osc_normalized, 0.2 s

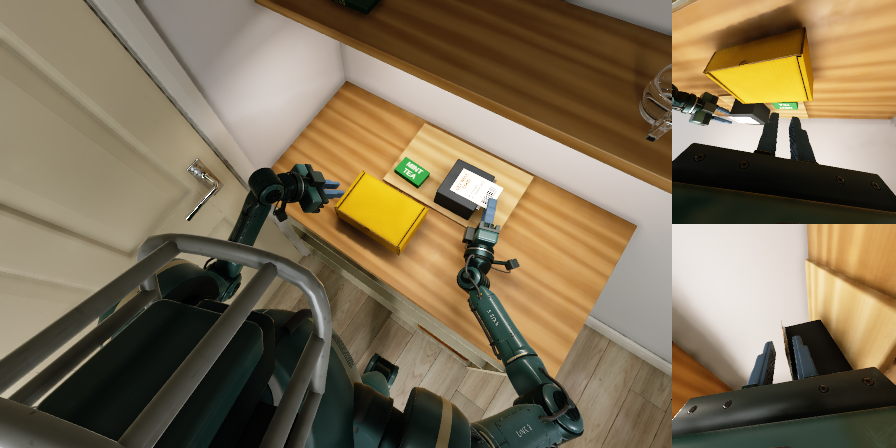R 605 -216 89, 99 13 -4, -3 -1 -100, 26. L 454 145 179, 53 -42 -74, 62 78 1, 16. Base. Camera 157 -123 953, 26 27 -93, 45 -88 -13

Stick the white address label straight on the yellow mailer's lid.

[0.002, 0.002, 0.002, 0.000, 0.000, 0.000, 0.98, 0.000, 0.000, 0.000, 0.000, 0.000, 0.000, 0.70, 0.000, 0.000, 0.000]
